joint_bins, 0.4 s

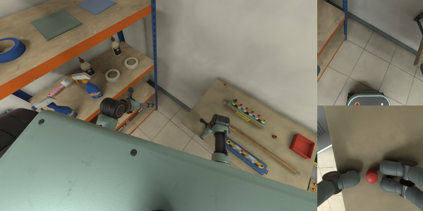R joints 0 -1 81 -1 -81 25, 406 -230 860, 0 0 -100, 91 -42 0, 22, tips 0 -20 130, 12 19 131, -12 19 131. L joints -28 4 138 12 -72 96, 394 204 1095, 60 -17 -78, -2 -98 20, 126, tips 0 75 145, 12 -74 147, -12 -74 147. Torso joints 945. Base. Camera 113 18 1687, 44 13 -89, 29 -96 0

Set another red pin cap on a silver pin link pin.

128 128 128 128 128 128 22 128 132 128 128 123 128 128 125 128 128 128 128 128 128 128 255 128 128 128 128 128 128 128 128 128 128 128 128 128
